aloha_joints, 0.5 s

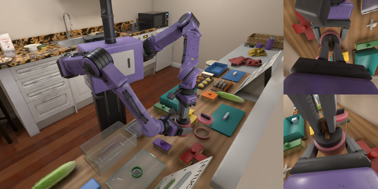R joints 113 -11 20 84 105 -57 46, 512 130 94, 5 92 -38, 100 -5 0, 83. L joints 130 22 41 97 -31 -72 145, 511 126 163, -1 0 -100, -97 23 1, 18. Torso joints 721. Base. Camera 919 -370 652, -72 47 -52, 56 83 -3
[2.273, 0.387, 0.723, 1.699, -0.547, -1.256, 2.534, 0.19, 1.977, -0.184, 0.345, 1.473, 1.838, -0.990, 0.798, 0.88, 0.721, 0.000, 0.000, 0.000]

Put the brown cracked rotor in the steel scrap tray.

[2.428, 0.397, 0.812, 1.785, -0.418, -1.393, 2.562, 0.00, 1.977, -0.182, 0.345, 1.475, 1.839, -0.992, 0.796, 0.68, 0.722, 0.000, 0.000, 0.000]
